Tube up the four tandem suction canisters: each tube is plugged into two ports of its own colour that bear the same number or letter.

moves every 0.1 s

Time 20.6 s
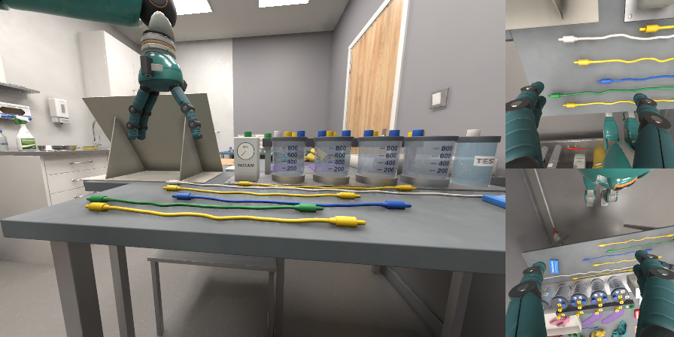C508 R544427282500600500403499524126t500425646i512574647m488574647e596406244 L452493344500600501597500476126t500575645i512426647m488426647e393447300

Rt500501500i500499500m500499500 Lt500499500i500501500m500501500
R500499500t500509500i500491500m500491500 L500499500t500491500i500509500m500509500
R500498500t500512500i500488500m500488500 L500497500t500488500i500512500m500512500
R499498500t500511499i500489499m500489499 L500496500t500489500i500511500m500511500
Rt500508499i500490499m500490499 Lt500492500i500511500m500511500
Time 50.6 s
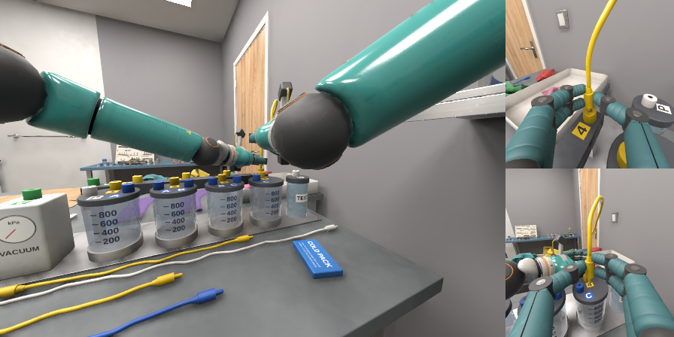C508 R511495352496498600600497504006t500488644i512510646m488512646e573457272 L505514401560515578578508438007t500512644i512488646m488487646e422482303

L500508500
L500509500
L500508500499500500500
hold
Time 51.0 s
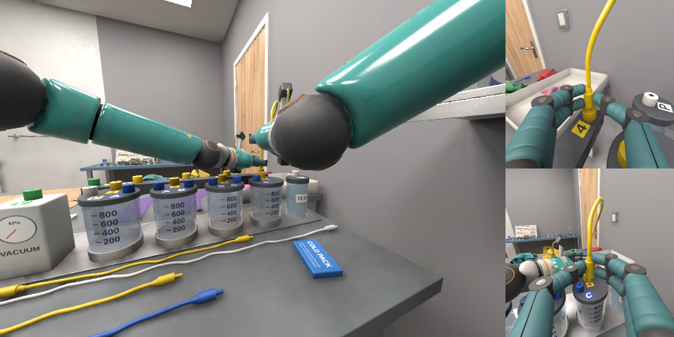C508 R511496353496498600600497504006t500488644i512510646m488512646e573457272 L505515401560515578578508438007t500512644i512488646m488487646e422484303

hold
L500509499t500469480i500526487m500526487
L500512500t500468479i500527486m500527486
L500516500
L500520499t500468479
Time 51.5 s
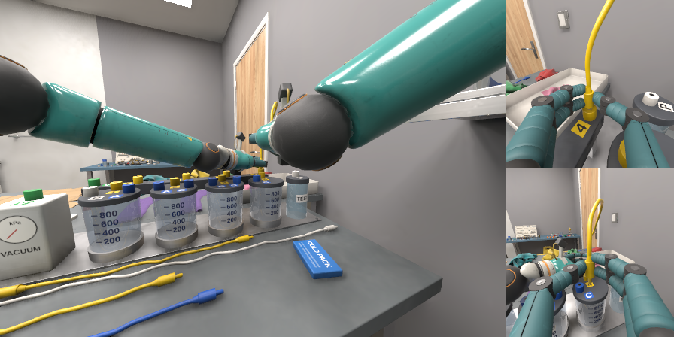C508 R511495353496498600600497504006t500488644i512510646m488512646e573458272 L505516402560514579578508438006t500511644i512488646m488487646e423486303

L500522499
L500521500
L500522500
L500521500
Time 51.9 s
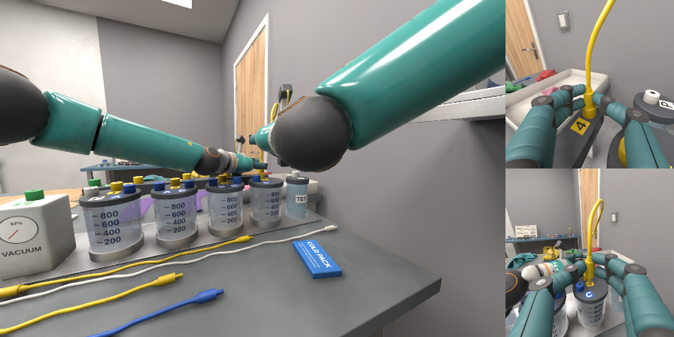C508 R511496353496498600600497504006t500488644i512510646m488512646e573458273 L505517402560513579579508439006t500511644i512488646m488487646e423489303

L500516500
L500510500
L500506500
L500503500
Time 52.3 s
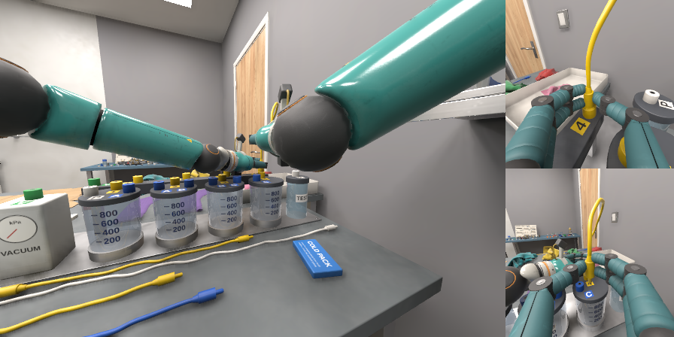C508 R511496353496498600600497504006t500488644i512510646m488512646e573458272 L505516401560514579578508438006t500511644i512488646m488487646e423486303

hold
L500503500
hold
hold
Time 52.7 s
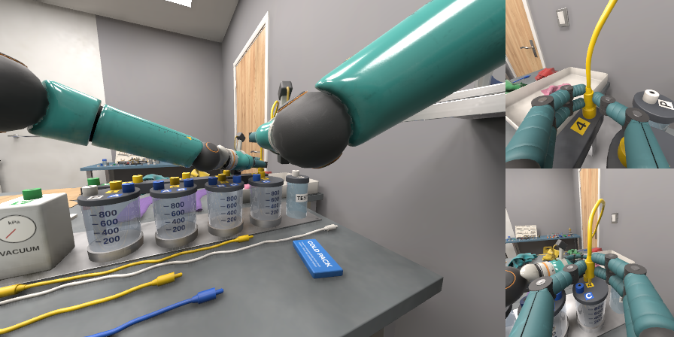C508 R511495352496498600600497504006t500488644i512510646m488512646e573457272 L505516401560515578578508438006t500511644i512488646m488487646e422484303

hold
Lt500477487i500518491m500519491
Lt500497497i500502498m500503498
Lt500511501i500490500m500491500
Lt500514501i500488501m500489500
Lt500514502i500488502m500489501
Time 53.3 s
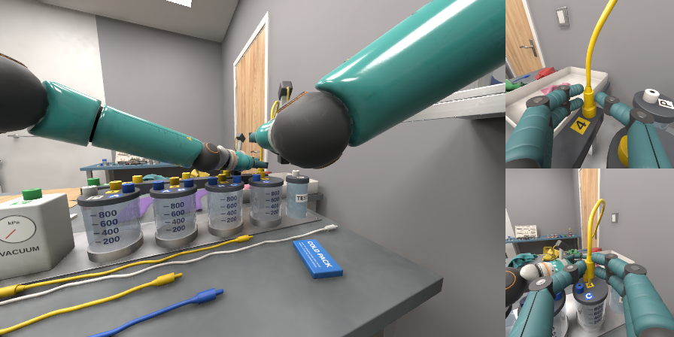C508 R511495352496498600600497504006t500488644i512510646m488512646e573457272 L505517401560516578578508438021t500519645i512481646m488481646e422485303

Lt500506501i500494501m500495501
Lt500501500i500499500
hold
R499502504 L498499498t500499500m500501500
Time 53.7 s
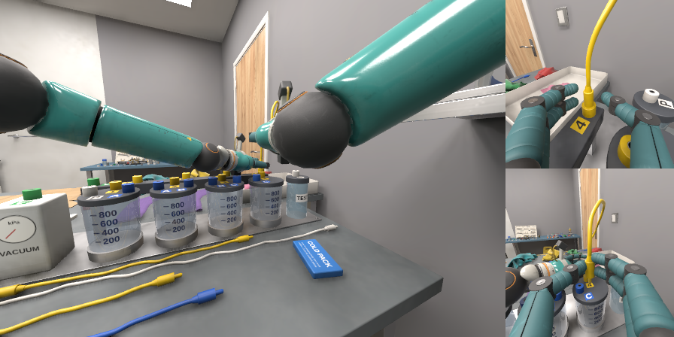C508 R511495352496498600600497504006t500488644i512510646m488512646e573457272 L505517401560516578578508438032t500525645i512476647m488476647e422485303

R498503508500501499500 L496496496i500501500
R495504514 L492490492
R493505519499501499500 L486484488
R493505520499501499500 L474473487499501501500
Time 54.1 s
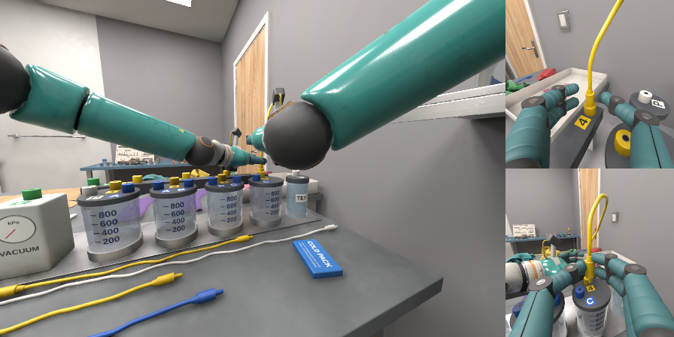C508 R509496358497498600600496503006t500488644i512510646m488512646e569459273 L501512397560515578578508438031t500525646i512476647m488476647e417478302

R493506520499501499500 L463465487
R494510523500502499500 L459462483498500500500
R495514528 L462468476
R497515537500499500500 L472480467499501499500
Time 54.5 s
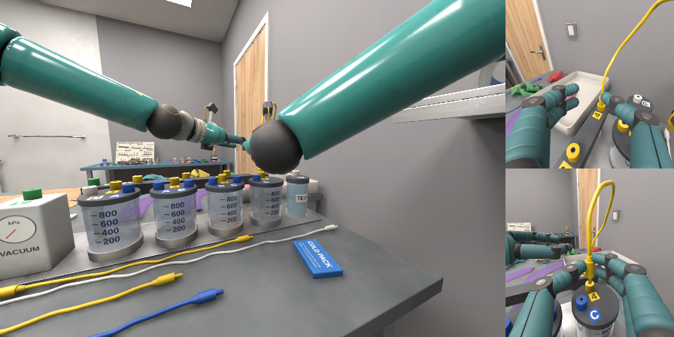C508 R506500369499498600600495500006t500488644i512510646m488512646e562465275 L485496389561517578578507438031t500525646i512476647m488476647e400462294

R499513542500497501500 L483493460500501499500
R500514530500497502500 L490499459501500500500
R501513515 L494501462
R500511505 L498500472501500500500
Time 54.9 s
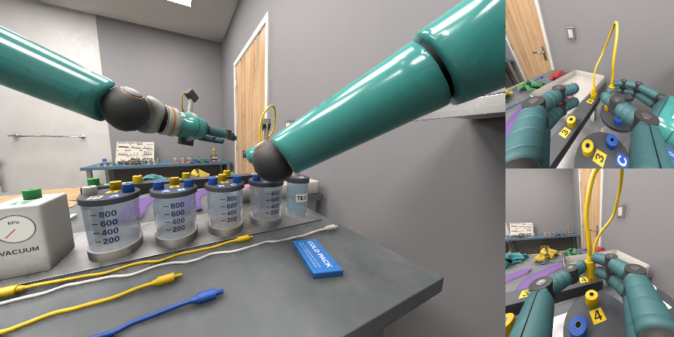C508 R506505382496498600600497504006t500488644i512510646m488512646e556474276 L479494372561516578578507438031t500525646i512476647m488476647e389456285

R500508501 L499501484501499500500
L500501493
hold
hold
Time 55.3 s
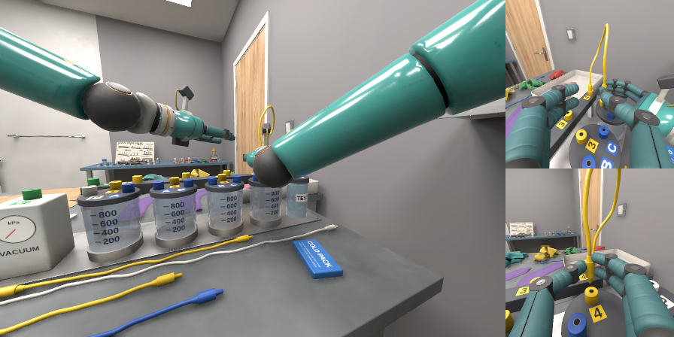C508 R506508382496498600600497504006t500488644i512510646m488512646e555475276 L479494367560515578578508438031t500525646i512476647m488476647e387456284

hold
R501505500 L500501500
R501510500
R501512500501500500500
R501510501
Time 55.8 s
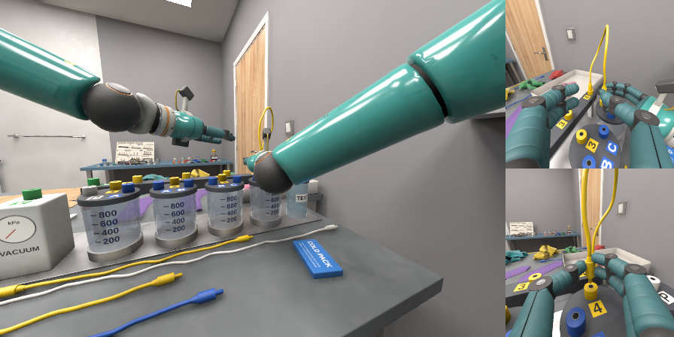C508 R506511382496497600600497504006t500488644i512510646m488512646e555478276 L479494367560515578578508438031t500525646i512476647m488476647e387456284

R500510500
R500510500
R500509500
R500509500
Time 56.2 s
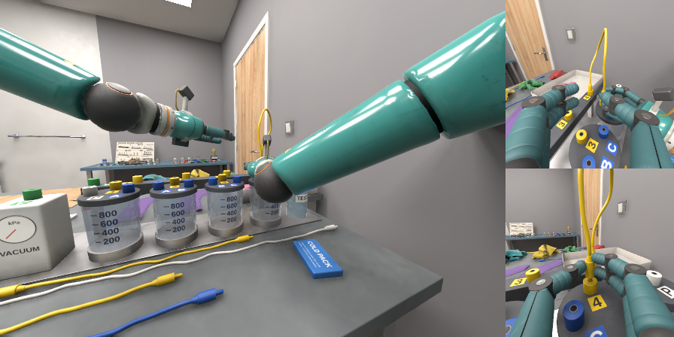C508 R506514382496496600600496504006t500488644i512510646m488512646e554481276 L479494367560515578578508438031t500525646i512476647m488476647e387456284

R500509500 L500501501
hold
hold
R500509500t500528483i500477488m500476488
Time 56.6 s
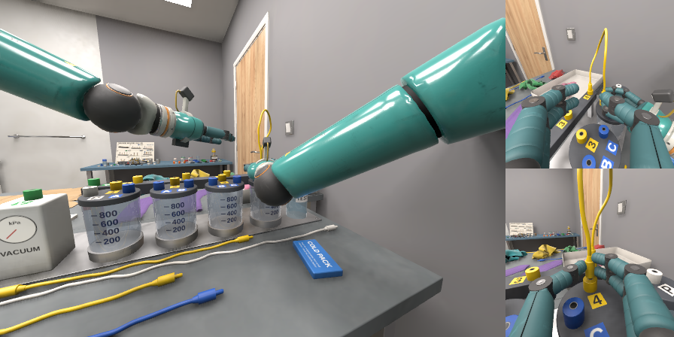C508 R506514382496496600600496504006t500488644i512510646m488512646e553481276 L479495367560515578578508438031t500525646i512476647m488476647e387456284

R500512500t500531481i500475487m500474487
R500516500t500531480i500474486m500474486
R500520500
R500520500
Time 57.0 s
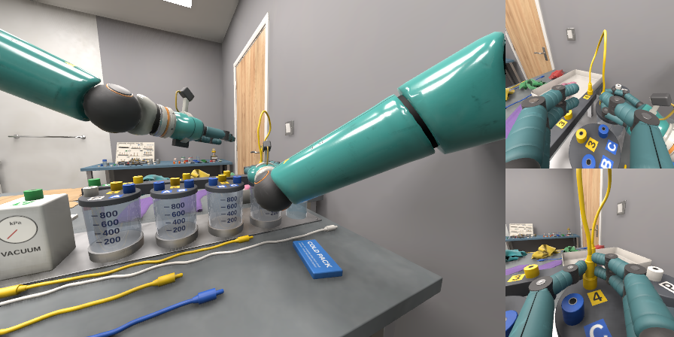C508 R506516383497494600600496503006t500488644i512510646m488512646e552484276 L479495367560515578578508438031t500525646i512476647m488476647e387456285

R500521499
R500522500
R500521500
R500516499
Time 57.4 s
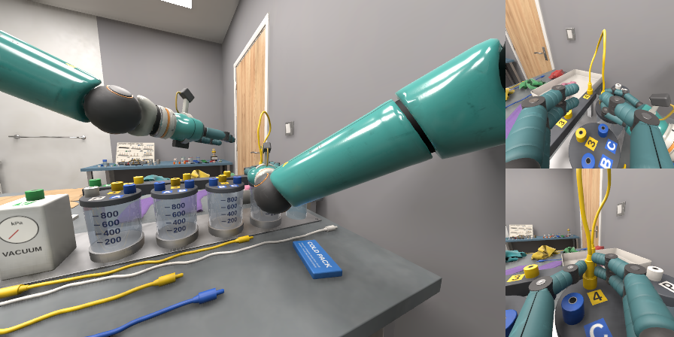C508 R507516383497493600600496503006t500488644i512510646m488512646e552485276 L479495367560516578578508438031t500525646i512476647m488476647e387456285

R500510500
R500506500
R500503500
R500503500
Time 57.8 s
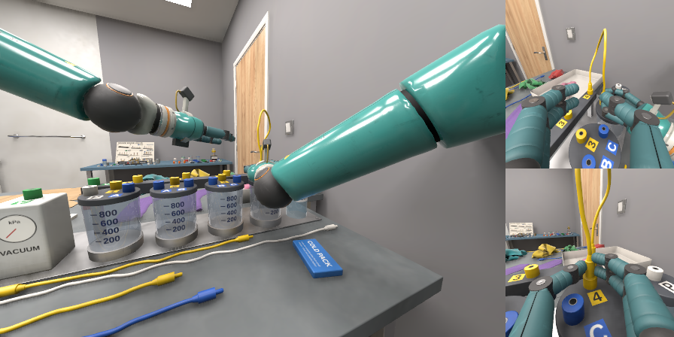C508 R506516382496496600600496503006t500488643i512510646m488512646e553482276 L479494367560516578578507438031t500525646i512476647m488476647e387456284

hold
hold
hold
Rt500530481i500475486
Rt500522488i500483491m500482491
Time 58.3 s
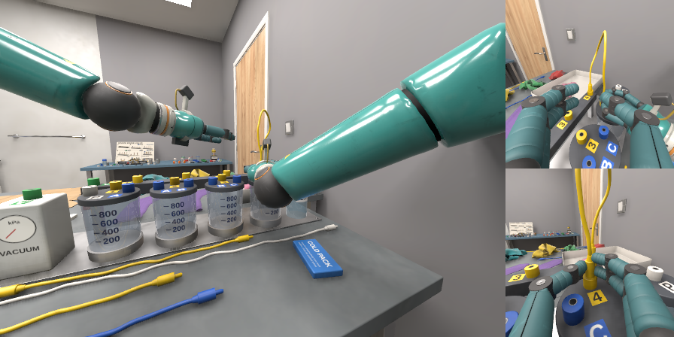C508 R506516382496496600600496504006t500488644i512510646m488512646e553482276 L479494367560515578578508438031t500525646i512476647m488476647e387456284

Rt500503498i500500498m500498498
Rt500489502i500512501m500510501
Rt500487502i500513501m500511500
Rt500486502i500513502m500511501
Rt500494501i500506501m500505501
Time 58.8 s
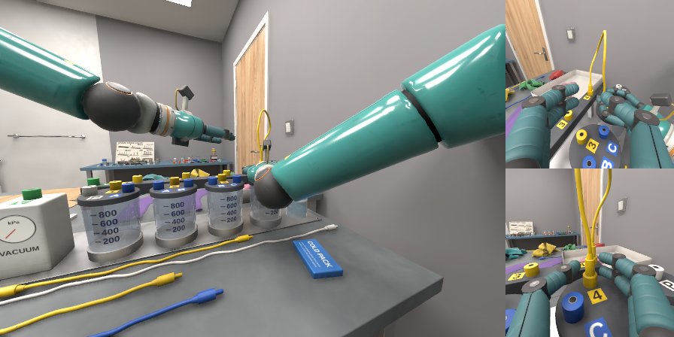C508 R506516382496497600600496504029t500476645i512522647m488523646e553482276 L479494367560515578578508438031t500525646i512476647m488476647e387456284

Rt500499500i500501500m500501500
R500501499 L500501500
R500501497 L500499499
R501500493 L499494498501501499500
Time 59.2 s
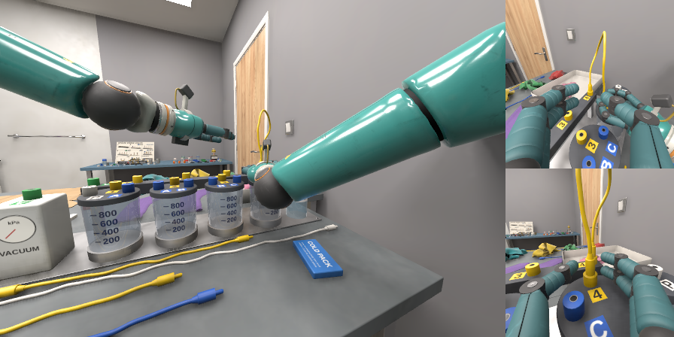C508 R506516381496497600600496504032t500475645i512524647m488524647e554482276 L479493367561515578578508438031t500525646i512476647m488476647e387455284

R501499487 L499487496502501499500
R499496482 L498481494503501498500
R490484479501502501500 L498474493505501497500
R483471479503503502500 L498472492505501497500
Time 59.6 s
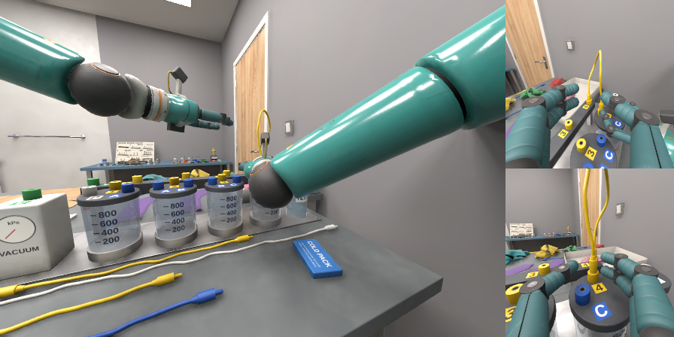C508 R504511373498496600600497502032t500475645i512524647m488524646e557477276 L478483364562508578577509437031t500525646i512476647m488476647e384454281

R484461479504503502500e497473500 L498473492504500497500
R493456479504501501500 L498477493503500497500
R505454477504499500500 L499481494503501498500
R514454475505496500500 L500482495503501498500
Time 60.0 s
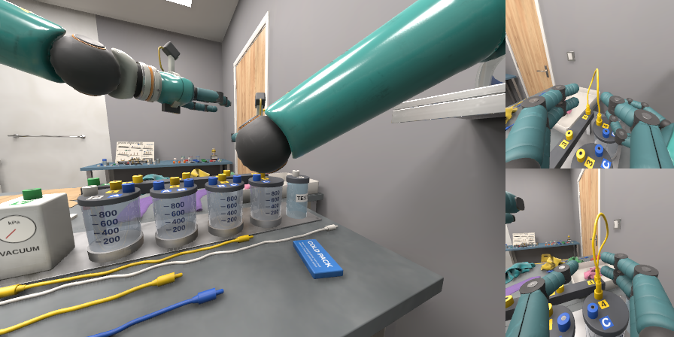C508 R503491363498489599600498502032t500475645i512524647m488524646e561464275 L478473361563502578577509437031t500525646i512476647m488476647e381451277

R512453476505494501500 L499480495504501498500
R506452477505492502500 L498478494504501498500
R500451478506491503500 L498475492504501497500
R497451479507491504500 L498474492504501497500
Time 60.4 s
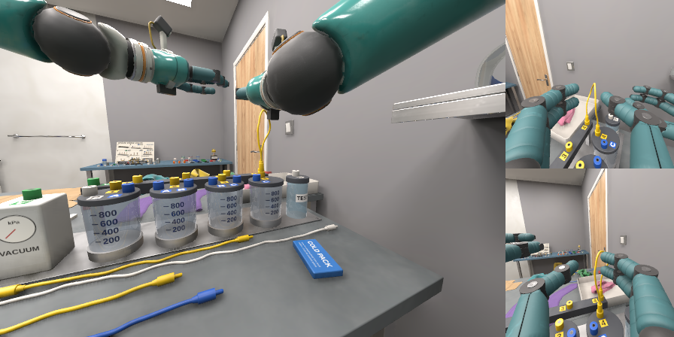C508 R504469353487481597599501514032t500475645i512524647m488524646e573450270 L477462358564495577577510437031t500525646i512476647m488476647e379450274

R496457483506492504500 L498477494504500497500
R497464486505493503500 L499481495503500498500
R498476491503495501500 L499487496502501499500
R498486494502497501500 L500492498502501499500
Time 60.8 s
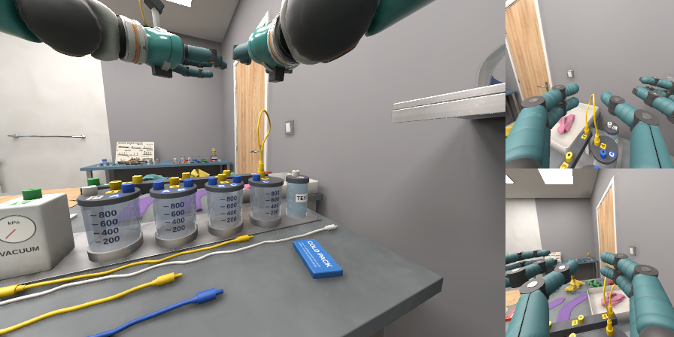C508 R503455347479474594597503523032t500475645i512524647m488524646e579442265 L476455356564490576577511437031t500525646i512476647m488476647e377449271

L500497500
R500499500
L500500500
hold
hold
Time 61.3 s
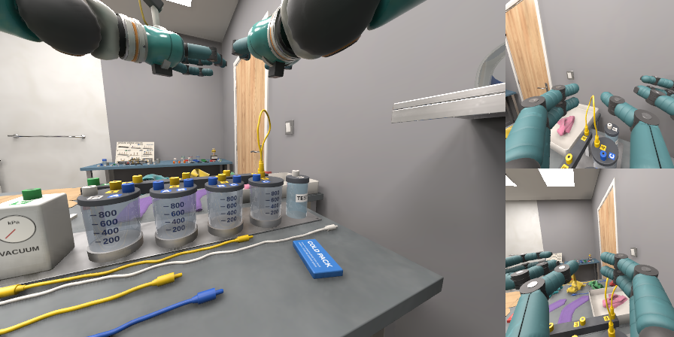C508 R503454346478473594597504524032t500475645i512524647m488524646e579442265 L476454356564489576577511437031t500525646i512476647m488476647e377449271

B498502503
B494506507
B489510513
B485514518
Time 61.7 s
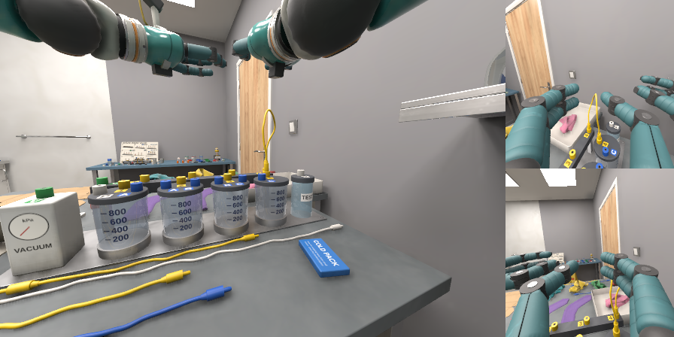C508 R503455347478474594597504524032t500475645i512524647m488524646e579442264 L476454356564489576577511437031t500525646i512476647m488476647e377449271

B481518523
B477522527
B474525531
B471527535
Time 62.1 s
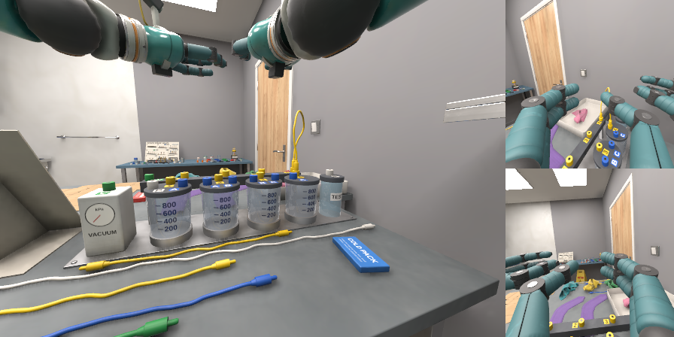C508 R503455347478474594597504524032t500475645i512524647m488524646e579442264 L476454356564489576577511437031t500525646i512476647m488476647e377449271

B468529539
B465532541
B463534544
B462534545
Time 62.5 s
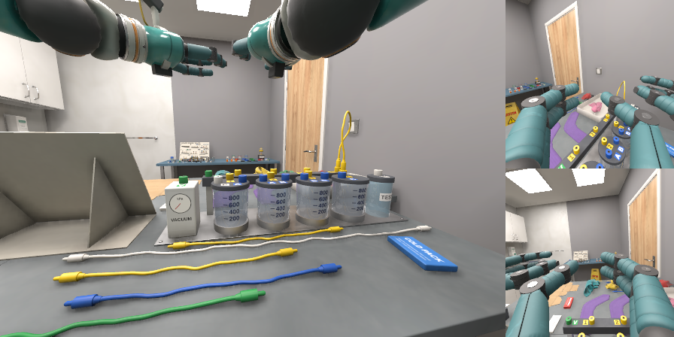C508 R503455347478474594597504524032t500475645i512524647m488524646e579442264 L476454356564489576577511437031t500525646i512476647m488476647e377449271

B461535546
B460536547
B460536547
B461535547
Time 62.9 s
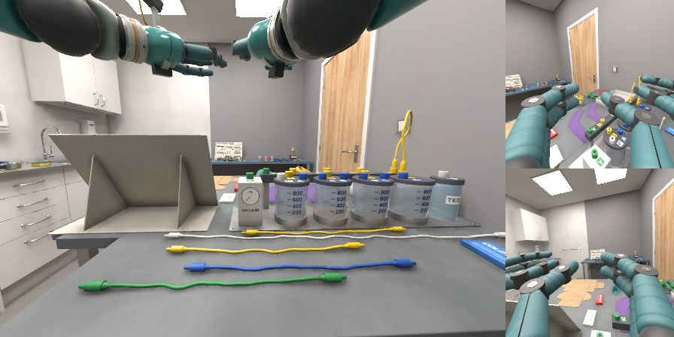C508 R503455347478474594597504523032t500475645i512524647m488524646e579442265 L476454356564489576577511437031t500525646i512476647m488476647e377449271

B462534545
B464533543
B466531541
B468529538
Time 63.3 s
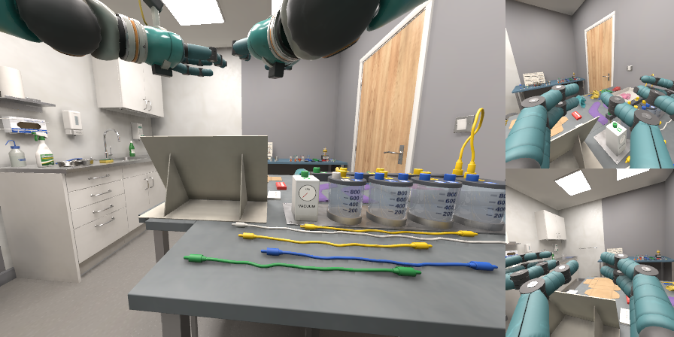C508 R503455347478473594597504523032t500475645i512524647m488524646e579442265 L476454356564489576577511437031t500525646i512476647m488476647e377449271

B471527534
B475524530
B479520526
B483516521
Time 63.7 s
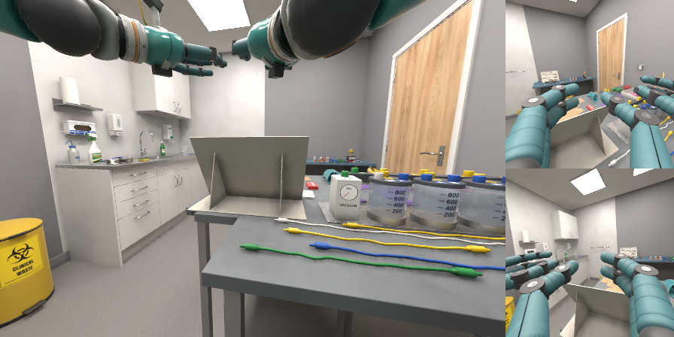C508 R503455347478473594597504523032t500475645i512524647m488524646e580442265 L476454356564489576577511437031t500525646i512476647m488476647e378449271

B486513517
B490509512
B495505506
hold
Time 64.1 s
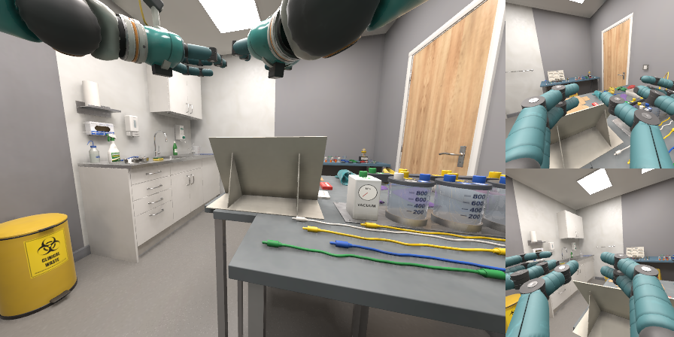C508 R503454346478473594597504523032t500475645i512524647m488524646e580442265 L476454356564489576577511437031t500525646i512476647m488476647e378449272

hold
hold
hold
hold
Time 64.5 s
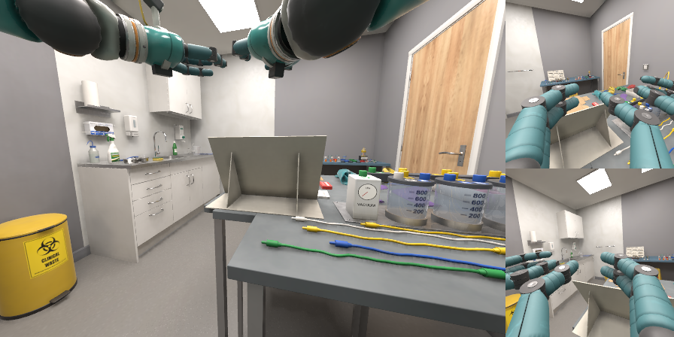C508 R503455347478474594597504524032t500475645i512524647m488524646e579442265 L476454356564489576577511437031t500525646i512476647m488476647e377449271

hold
hold
R503503500t500497500i500504500m500504500 L501502500499501501500
R506506498499501500500 L502504500497503502500
